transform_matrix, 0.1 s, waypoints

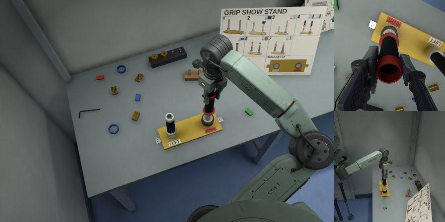R 648 -184 1028, -1 -1 -100, -41 91 -1, 31. Base. Camera 186 81 1893, 47 -10 -88, -32 -95 -6
matrix: -0.913 -0.408 -0.005 0.648 -0.408 0.913 -0.008 -0.184 0.008 -0.005 -1.000 1.028; gripper: 0.031
base: 0.000 0.000 0.000

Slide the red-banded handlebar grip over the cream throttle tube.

matrix: -0.780 -0.626 -0.008 0.648 -0.626 0.780 -0.003 -0.184 0.008 0.003 -1.000 0.978; gripper: 0.000
